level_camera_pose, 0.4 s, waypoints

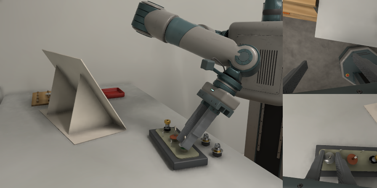R 111 302 636, -58 81 -9, -15 0 99, 31. L 403 164 466, 0 100 0, -62 0 79, 128. Base. Camera 361, 0 26 97, 100 1 0
R528576409442581491485500599031 L601541367500600500438500579128 B500500500

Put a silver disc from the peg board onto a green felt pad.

R528577409442581491485500599001
